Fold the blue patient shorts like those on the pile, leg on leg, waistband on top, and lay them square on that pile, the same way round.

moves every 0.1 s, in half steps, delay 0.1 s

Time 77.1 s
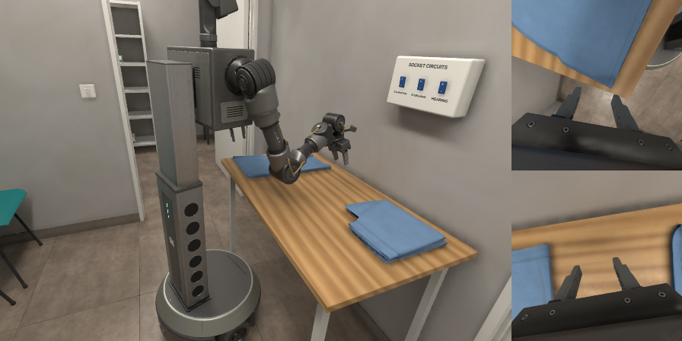C525 R605623540537591518543500410057e530613491 L481623614516598507411517457055e462529664

B500500482
R499500504 B500500489
hold
hold
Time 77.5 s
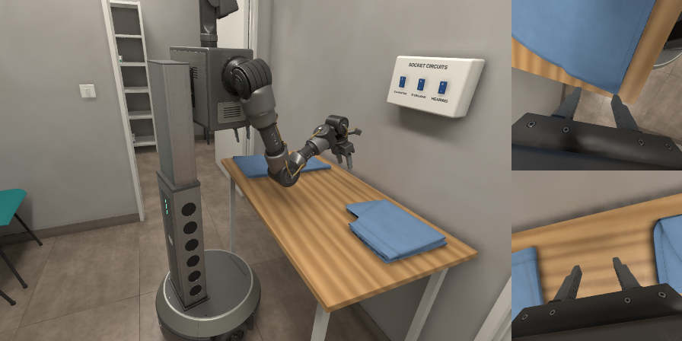C525 R606623532537591516539500408057e529613488 L485623612516598507409517462055e468529663

B500500500
Re495500509
Re487500525
Re483498537
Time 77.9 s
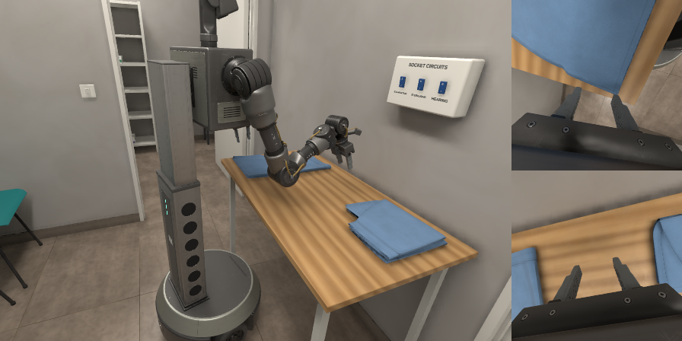C525 R606623532538591516539500408057e528613490 L485623612516598507409517462055e468529663

Re486496540
Re488494540
Re492492542
Re493490544
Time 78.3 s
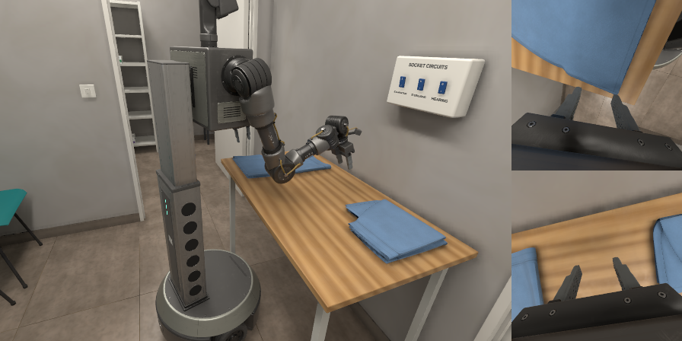C525 R606623532537591516539500408057e525612499 L485623612516598507409517462055e468529663

Re497486546
Re499484546
Re502482545
Re503478546
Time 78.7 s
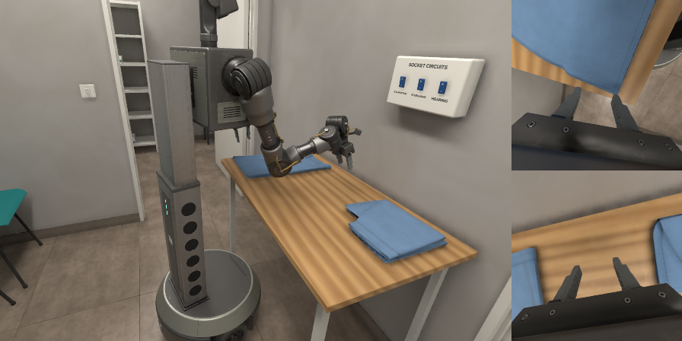C525 R606623532538591516539500408057e525608509 L485623612516598507409517462055e468529663

Re503480539
hold
hold
hold
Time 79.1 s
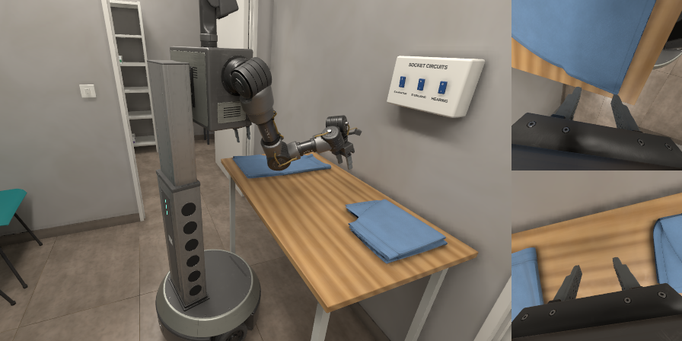C525 R606623532537591516539500408057e525606514 L485623612516598507409517462055e468529663

hold
R502498501
R507494504501498496500
R511488510503496492500
R518484515501496490500
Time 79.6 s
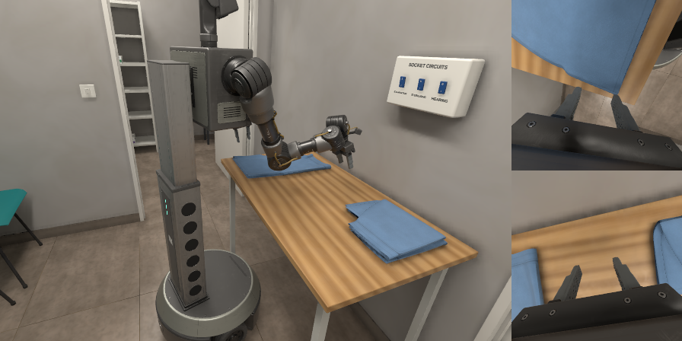C525 R607621533540590517540500408057e526606513 L485623612516598507409517462055e468529663

R523480520502494488500e517504476
R525476526505492485500e519506470
R525474532506490483500e519506469
R525472538506486481500e524504466
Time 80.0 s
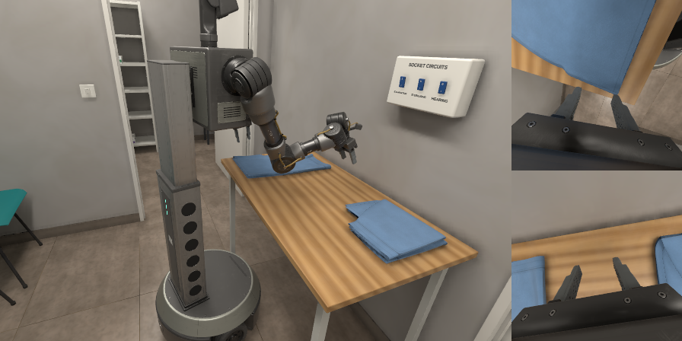C525 R613616540549584523546497411057e530607507 L485623612516598507409517462055e468529663

R523470544505484480500e527504458
R517474550506482481500e529504453
R508480556506478481500e530502449
R499488559506474481500e532500443
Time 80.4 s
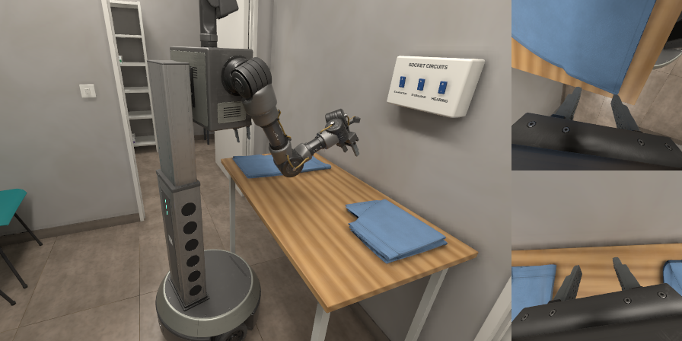C525 R616611550556577532556494417057e537607498 L485623612516598507409517462055e468529663

R488500559506472483500e532500437
R475514559505470487500e531498434
R463528557503468491500e530494432
R449542557506464496500e531488428
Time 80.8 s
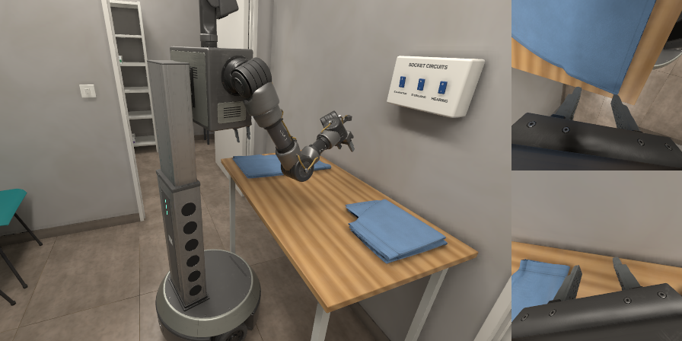C525 R611614562555570546571489431057e544606484 L485623612516598507409517462055e468529663

R429544565514462503500e534484438
R409526587525460513500e540478457
R389498608538460526500e544470483
R374474613543462540500e545466505
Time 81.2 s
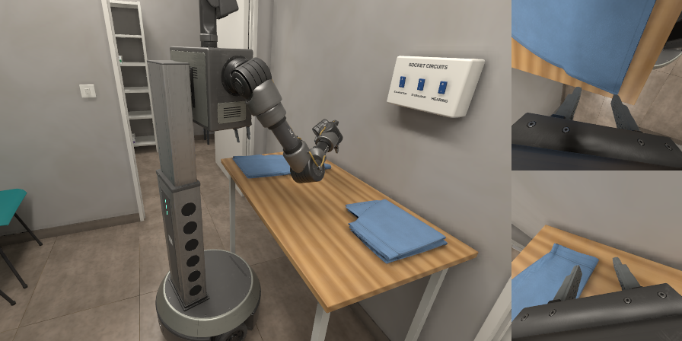C525 R593619580534564569588506452057e552602475 L485623612516598507409517462055e468529663

R361462604540462550500e547462516
R356458582532460555500e546460520
R347460558523458563500e545458522
R326462538511452567500e544454532
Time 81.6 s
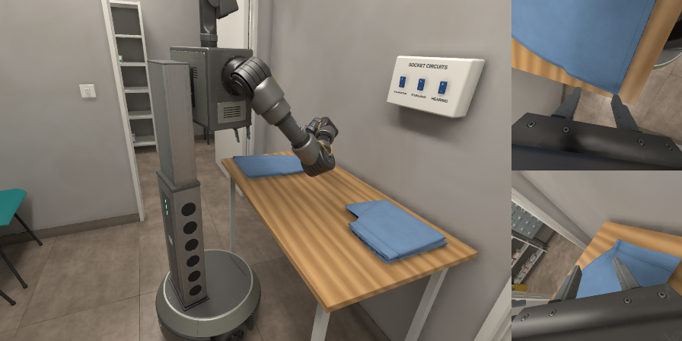C525 R562611598488549586585549483057e561594479 L485623612516598507409517462055e468529663

R299464526494446561500e542450557
R276468518480442540500e534444592
R274478507473444512500e521440619
R288492491470446490500e508432632
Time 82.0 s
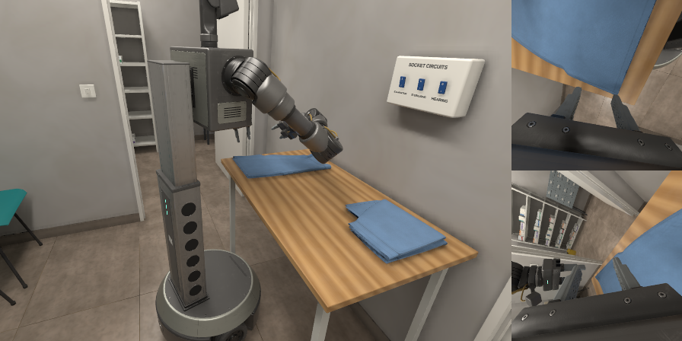C525 R512605601441552562570571507057e568583496 L485623613516598507409517462055e468529663

R315508466470450475500e500424631
R351524443473456468500e492418622
R390538426473462461500e485416611
R424546419474466457500e477414604
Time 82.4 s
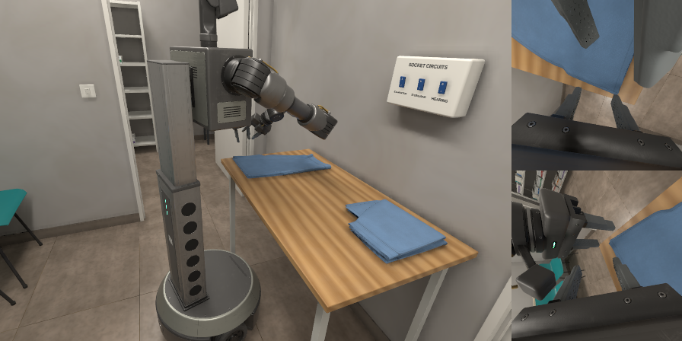C525 R483612588443576531582554517057e566567521 L485623612516598507409517462055e468529663

R460550419478470454500e473416592
R491550423482474454500e468422580
R516546427484478454500e465424571
R535540436488482456500e464426562
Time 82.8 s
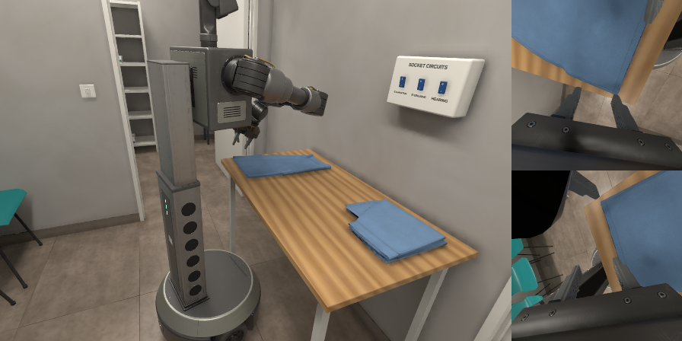C525 R481622574465593514592531526057e560550539 L485623613516598507409517462055e468529663

R549534443490486456500e463436553
R554526453493488459500e464444545
R556520460493490464500e466452537
R555514468496492469500e471454530
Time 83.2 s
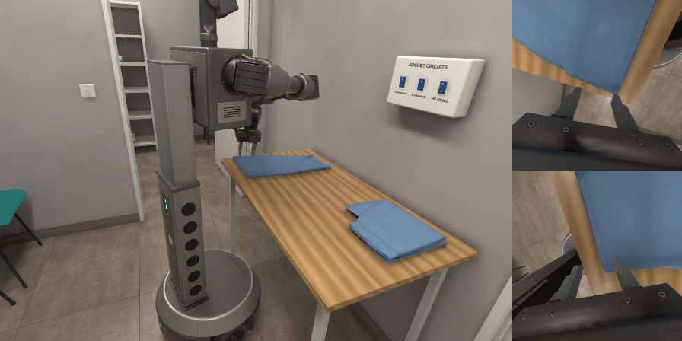C525 R494628563496600506594502534057e553538548 L485623612516598507409517462055e468529663

R550508477496494473500e473466524
R542502483497494478500e478470520
R532500488499496485500e485480512
R520500492499498491500e489488507
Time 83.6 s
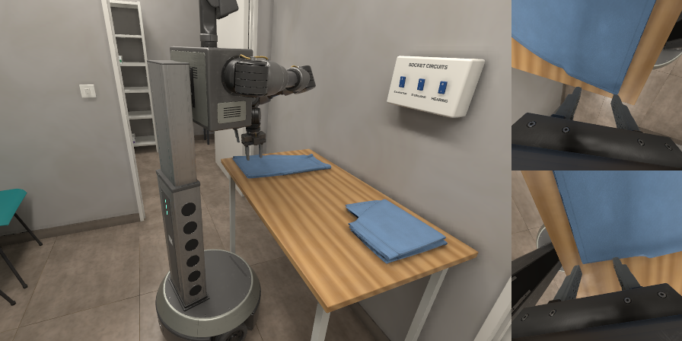C525 R503629559510599505592489537057e549531552 L485623612516598507409517462055e468529663

R508500496499500496500
hold
R500500500
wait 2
R496506499 L497510497499500502500
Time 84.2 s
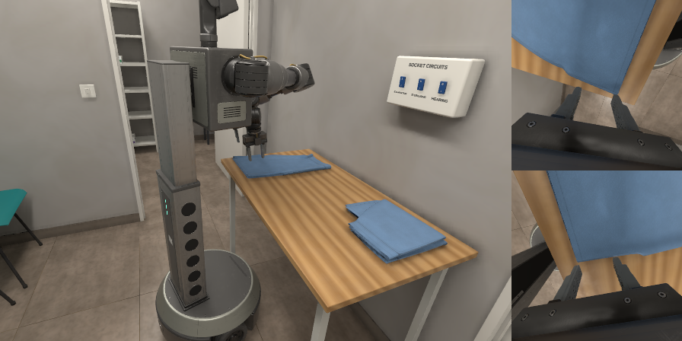C525 R503629559511599505592488537057e548531553 L485623612516598507409517462055e468529663

R491518497499500502500 L491524495
R488526498 L487534494499500504500
R488526498499500502500 L486536493498502506500
R488526498499500502500 L488536492
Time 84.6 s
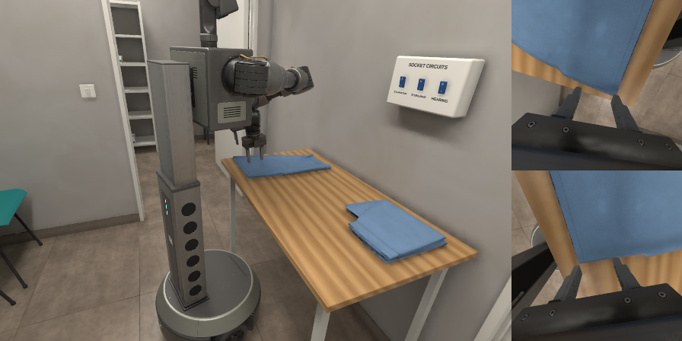C525 R502633559510599504592489537057e547535553 L483628611514599506409515462055e467536663

R489526496499500502500 L488536492499500504500
R489526496499500504500 L486536491498500506500
R489526496 L486534493
R489526496499500502500 L487534494499500504500
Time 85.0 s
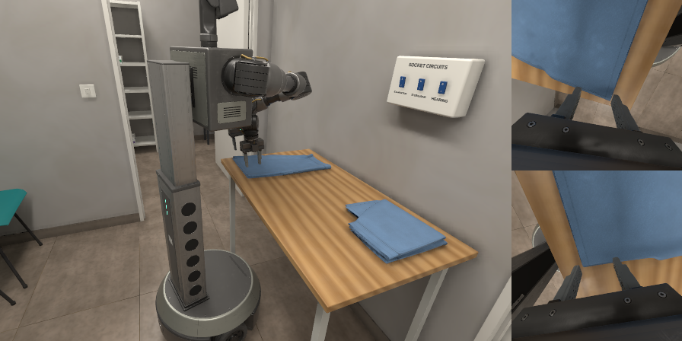C525 R499639558508600503592491537057e546541552 L480636610510599505408511462055e466543662

R488528498499500502500e498532495 L488536492498500506500
R488526498499500502500e502544488 L488536492498502506500
R489526496499500502500e503546486 L488536492499502504500
R493524496499500502500 L489530494
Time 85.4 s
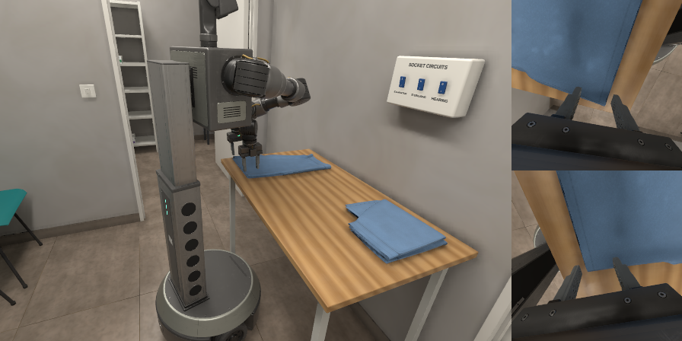C525 R496645558507600503593493537057e546549551 L477645608507600503407507463055e464550661

R496518499 L494522498
R498514499 L498516499
R500514500 L500514500
R502514501 L500512500
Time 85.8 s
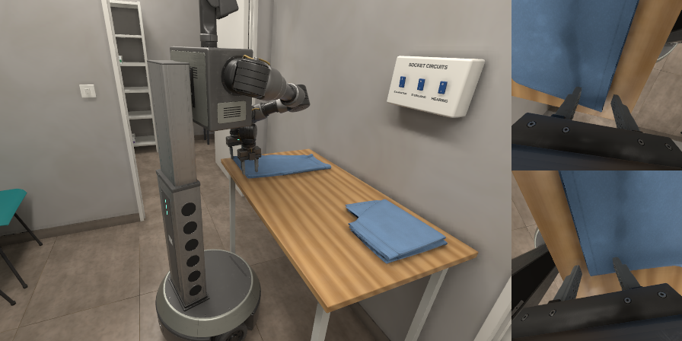C525 R496648557506600502593493537057e545553550 L477648608506600503407507463055e462554661

R500514500 L501512498
R500514500 L501514498
R500514500 L500514500
R501510498 L500510500
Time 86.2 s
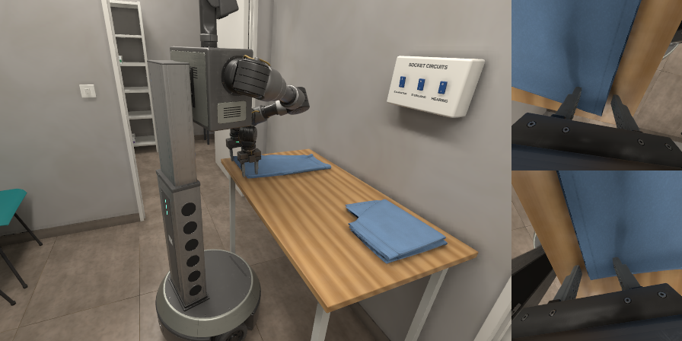C525 R496651557506600503593493537057e545555549 L477651608506600503407507463055e461556661

R501506498
L500504500
hold
R501504498500500500494 L500504500499500502496
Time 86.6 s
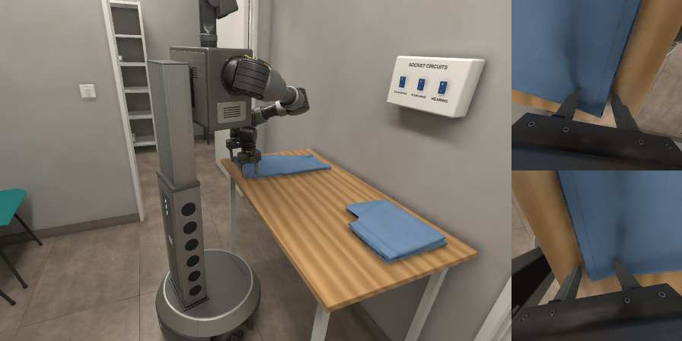C525 R496652557506600503593493537057e545555549 L477652608506600503407507463055e461556661

L502504501500500500500
R504504501501500498489 L504504501501500498492
R506504502 L504504501
R506504502501500498495 L505504504501498498495
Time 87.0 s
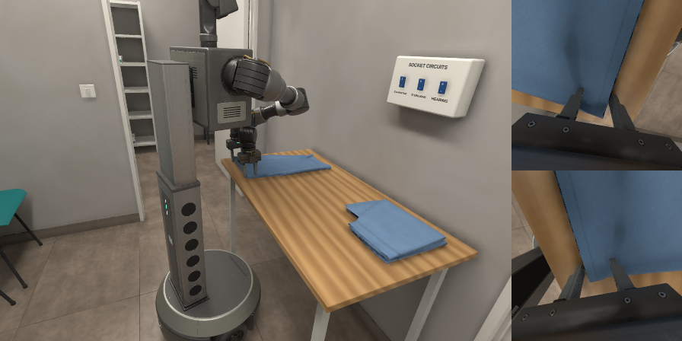C525 R496652557507600503592492537047e545555549 L477652608507600503407508463047e461556661

R509504503 L507504504
R508504503501500498495 L507504504501500498495
R509504503 L509504505
R508504503501500498495 L507504504501500498495
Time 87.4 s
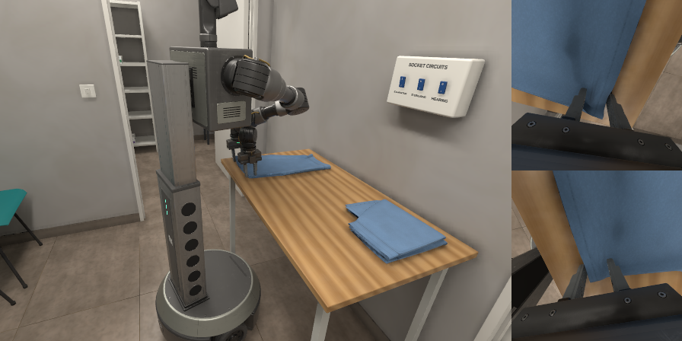C525 R497652558508600503592491537038e545555549 L478652608508600503408509463038e460556661

R509504503501500496500 L509504505501500496500
R508504503501500496495 L507504504501500496496
R509504503501500496500 L507504504
R509504503501500496495 L507504504501500496494e504498495
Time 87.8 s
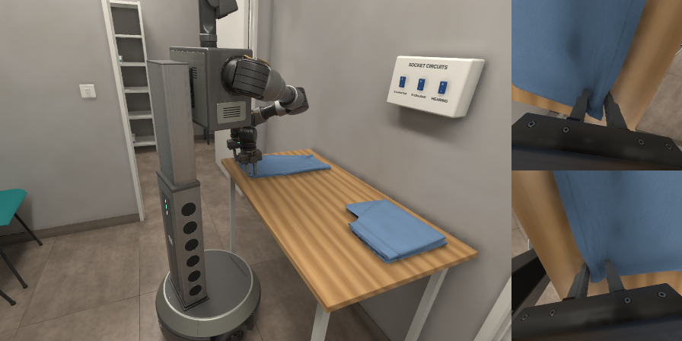C525 R498652558510599504592489537028e544555549 L479652608510599504408511463029e460556661

R511504504501500496500 L509504505e504498495
R508504503501500496495 L507504504503500497495
R509504503501500496500 L509504505502500494500
R508504503501500496495 L508504503501500496494
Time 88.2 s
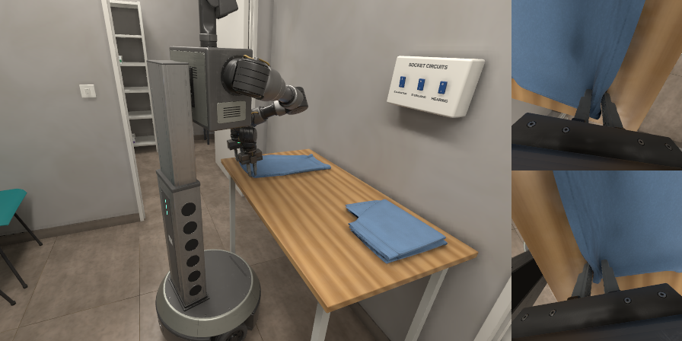C525 R499652559513599506592486537019e543555550 L480652609513599505408514463020e460556661

R508504503 L509504505
R508504501499500497494 L508502503501500498494
R510502501 L509502503
R510504501500500500500 L509504503
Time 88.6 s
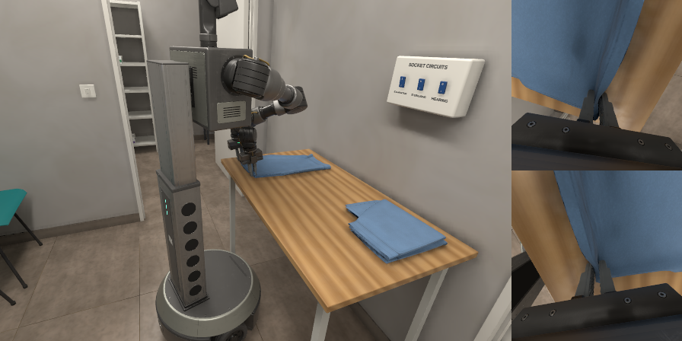C525 R500652559515599506591484537011e543554550 L481652609515599506408516463010e460556661

R508504501
hold
hold
R503504499498500499495 L501502503500500500495
L501502503500500500495
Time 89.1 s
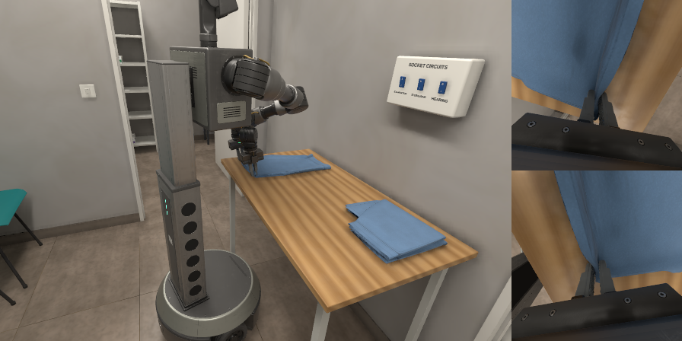C525 R501652560514599506592484537011e544554550 L482652610515599506408516463010e460556661

L502504501500500500495
R503504499
hold
hold
R506494500 L503492503
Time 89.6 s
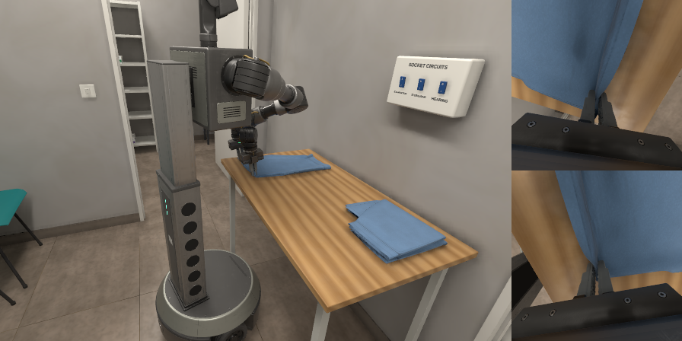C525 R501652560515599506592484537007e544554550 L482652610515599506408516463008e459556662

R508482501 L507480504501500503500
R512474502500500500490 L513472506
R516468503 L515468505
R521466507 L519464506
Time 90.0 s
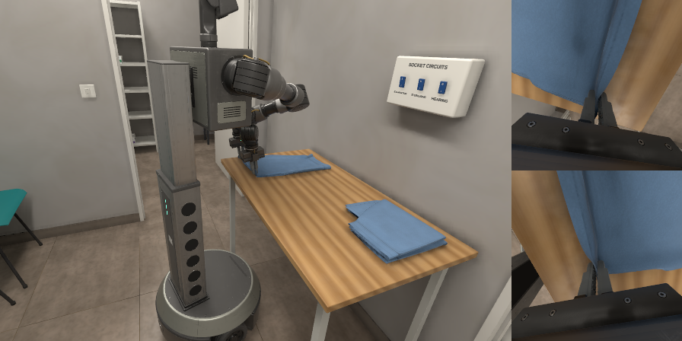C525 R503647560515599506592484537005e546550550 L484647611514599506408516463008e463551662

R523464508e520460498 L520464509
R525464508e522458497 L523464512
R528462512 L526464511
R530462510499500502500 L530462512
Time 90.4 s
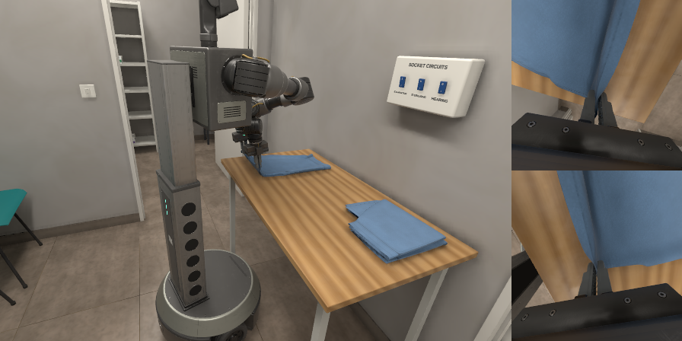C525 R508640562515599506592484537005e551541549 L489639613514599506408516463008e465543662

R532464511 L532462513499500502500
R534464512499500502500 L532464513
R536464512497500501500 L533464514499498502500
R535466514497500503500e524448485 L535466516499498504500
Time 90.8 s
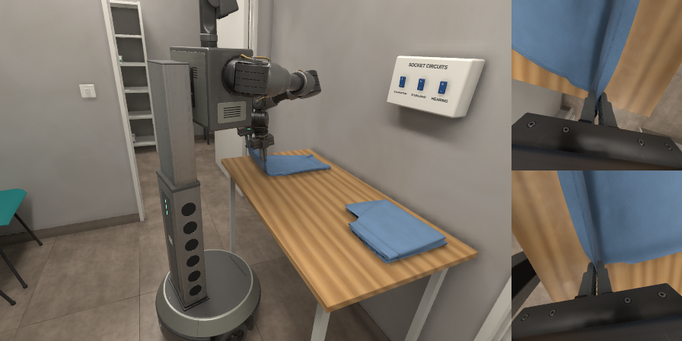C525 R515631565513599506592486537005e557534545 L495631615513599505408514463008e467535663

R537468515e519442488 L535466516499500504500
R539466515499500504500e522446480 L537466515499500504500
R538468513 L537470515
R540470514499500502500 L537470515499500502500e510466495
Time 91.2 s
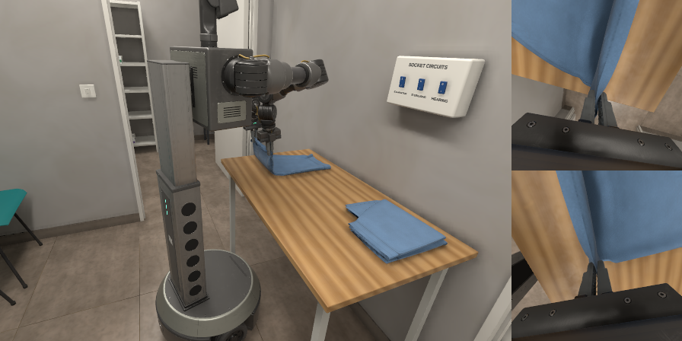C525 R523624569511599504592489537005e562523541 L503624618511599504408512463008e469529662

R539474515499500502500 L537472515499500504500
R539474515499500504500 L537474517
R539476515 L537478517499500502500
R536482512499500502500 L535480514
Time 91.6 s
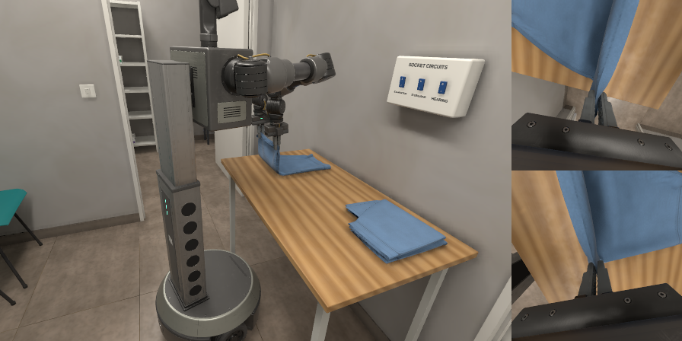C525 R532618572508600504592491537005e567518536 L512618622509600503408509463008e471523661

R534484512 L533482514501500503500
R530488512499500502500 L528488512
R525490508 L522492510499500502500
R515496505 L513496506
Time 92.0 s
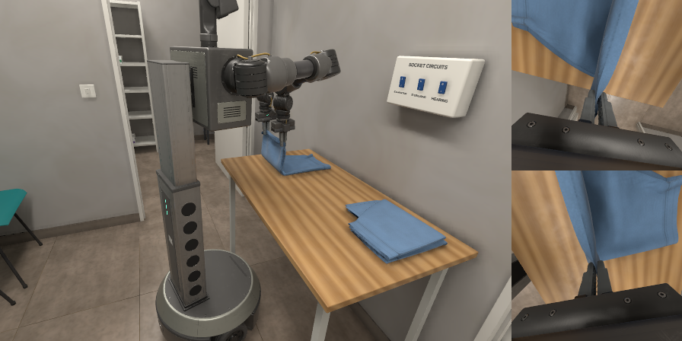C525 R538615575507600503592492537005e569516533 L518615624507600503408508463008e473521660

R504498501
hold
hold
hold
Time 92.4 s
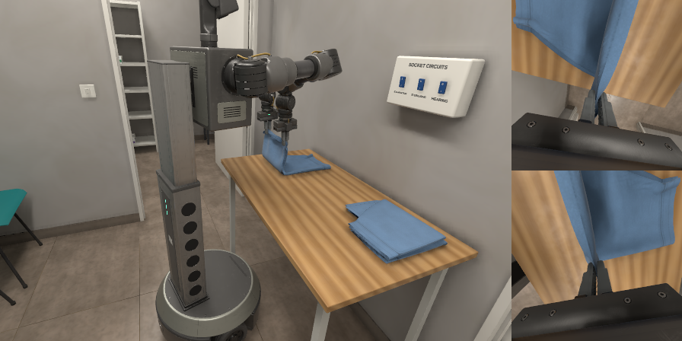C525 R539615575507600503592492537005e569516533 L519615625507600503408508463008e473521659

hold
hold
R502500501 L501500503
R508502503 L507500504
R515504505497500501500 L514502507
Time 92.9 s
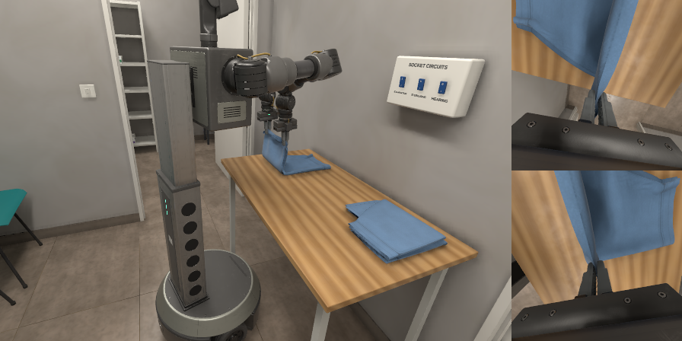C525 R540615575507600503592492537005e569516533 L520615625507600503408508463008e474521659

R525506508 L526506511499500502500
R532508511499500502500 L532510513
R538512513499500502500 L535512514499500502500
R542516514499500502500 L537516515501500503500
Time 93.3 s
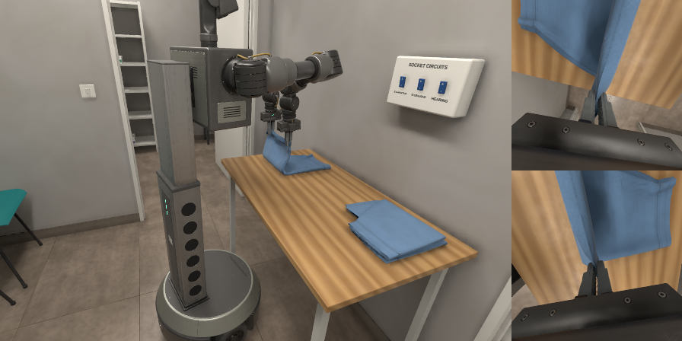C525 R546617578506600502592494538005e570518532 L526617628506600502407506463008e477522657

R544520515499500502500e503508497 L539518515501500503500
R544522515499500502500 L541522516499500502500
R544524515499500502500 L541524516499500504500
R542526514499500504500 L538526517
